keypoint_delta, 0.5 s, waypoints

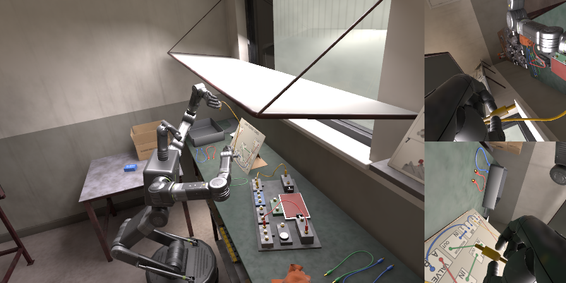R 39 856 1576, 65 45 61, -66 -6 75, 9, tips 17 30 106, 18 64 107, 7 44 74, -10 40 66, -21 39 60. L -7 511 1586, 88 40 -24, 26 0 96, 1, tips 17 -36 106, 19 -57 108, 6 -46 63, -10 -44 55, -22 -42 50. Base. Camera 1025, -6 42 90, 99 13 0

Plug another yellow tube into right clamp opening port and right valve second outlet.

R502500502495499506507500494t500505500i500491500m500500500r500500499l499500499 L500500500499500496501500504t502490495i502509495m500500500r500501501l501501501 B500500500
